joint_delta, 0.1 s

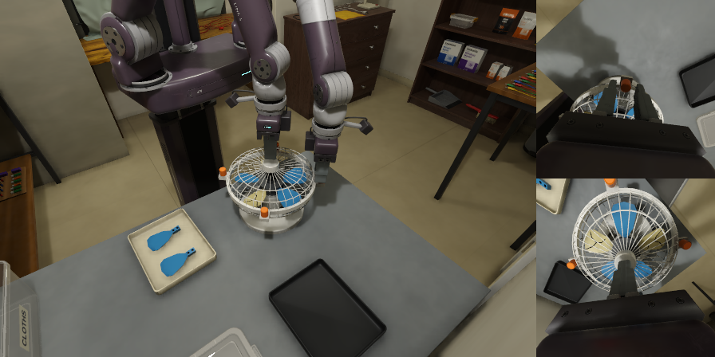R joints -19 31 14 114 0 22 -18, 391 -75 203, -1 0 -100, -61 79 0, 0. L joints -23 51 15 78 0 37 -119, 493 2 152, -1 0 -100, 61 -79 -1, 32. Torso joints 818. Base. Camera 783 -473 632, -52 52 -68, 71 70 -2

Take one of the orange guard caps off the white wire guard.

R500513508496500482501500 L500512505495501487500500
